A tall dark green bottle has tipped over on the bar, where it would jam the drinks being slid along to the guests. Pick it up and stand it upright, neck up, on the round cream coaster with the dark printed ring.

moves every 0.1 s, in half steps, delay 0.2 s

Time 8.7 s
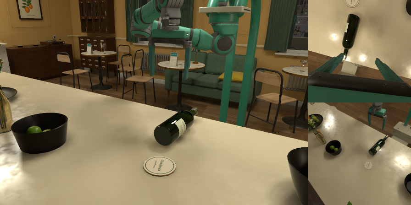C520 R515552467499600500409499541128e485506556

hold
R507506493496500502500e502490504
R517516480490502505500e505474508
R525528466482506510500e503480507
R533540457475508513500
R534544453472508515500
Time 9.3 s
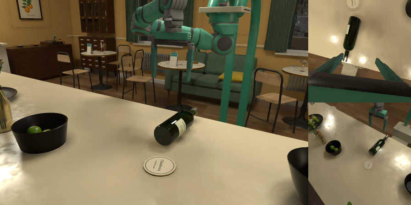C520 R517555464496600495409499543128e485504557

R531544453469508516500e496518491
R527544456469508516500
R522542460470506514500
R518542464472506515500
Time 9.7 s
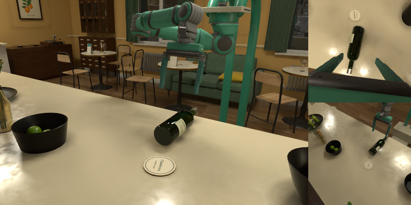C520 R524564455484595475413498548128e485506555

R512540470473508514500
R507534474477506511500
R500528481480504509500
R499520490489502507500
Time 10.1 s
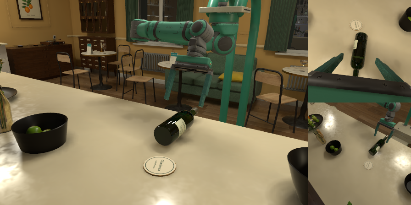C520 R527573447472586458415499553128e484512552

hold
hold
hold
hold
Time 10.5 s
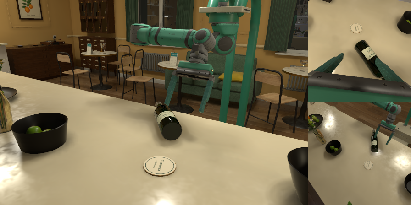C520 R527576445468582452416500554128e484516551

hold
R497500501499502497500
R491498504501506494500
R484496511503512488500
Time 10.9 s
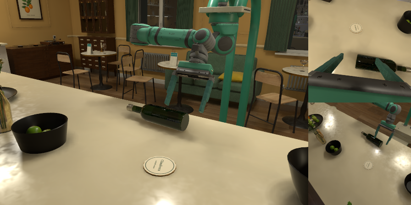C520 R527576445469582452416500555128e484517551

R475494518503520483500
R470492522505524477500
R470492522504526474500
R470492522504526474500e499506532
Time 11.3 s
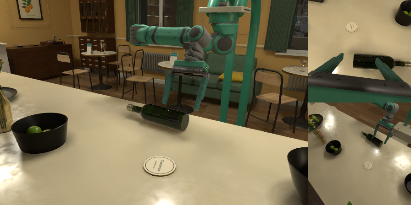C520 R523576448472586457423507564128e484518554

R471494520506526475500
R473494521506528475500
R473496521504528474500
R474494519504526474500
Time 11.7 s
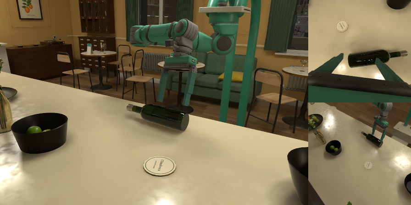C520 R517574453482592465439517578128e483519561

R475496518506526475500
R478496517506526475500
R479496515506526475500
R479496515504528474500e501508517
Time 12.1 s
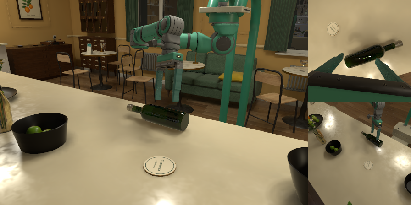C520 R511573457495596472463525590128e483524567

R482498515504528474500
R482498515506526475500
R484500511506526475500
R485500512506526475500
